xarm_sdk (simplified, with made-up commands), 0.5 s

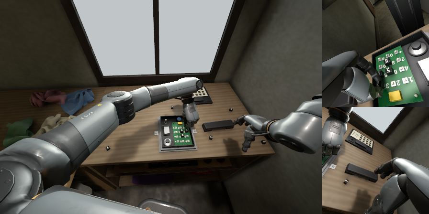R 437 -250 194, 0 0 -100, 100 0 0, 96, tips 17 -13 122, 29 106 123, 6 107 125, -18 107 121. L 540 -48 54, 2 0 -100, 84 55 1, 1, tips 16 -34 124, 25 -59 125, 6 -44 68, -13 -41 61. Base. Head 11 48. Camera 127 15 642, 65 13 -75, 20 -98 0
right.set_servo_cartesian([436.9, -250.0, 193.8, -180.0, 0.0, 90.0])
right.set_gripper_position(850)
right.move_thumb(16.9, -12.7, 121.9)
right.move_index(29.1, 106.0, 123.5)
right.move_middle(5.6, 107.0, 124.6)
right.move_ring(-18.0, 106.8, 121.1)
left.set_servo_cartesian([540.3, -48.0, 54.1, 179.2, 0.6, 123.1])
left.set_gripper_position(11)
left.move_thumb(16.3, -33.8, 123.7)
left.move_index(24.6, -59.1, 124.8)
left.move_middle(5.6, -44.1, 67.6)
left.move_ring(-13.3, -41.0, 60.6)
base.move(0.0, 0.0, 0.0)
head.move(11.5, 48.3)

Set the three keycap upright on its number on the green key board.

right.set_servo_cartesian([436.9, -249.8, 193.9, -180.0, 0.0, 90.0])
left.set_servo_cartesian([540.7, -47.8, 52.8, 179.2, 0.6, 123.1])
left.set_gripper_position(0)
left.move_thumb(16.2, -34.7, 123.7)
left.move_index(24.6, -59.8, 124.8)
left.move_ring(-13.2, -41.1, 60.6)
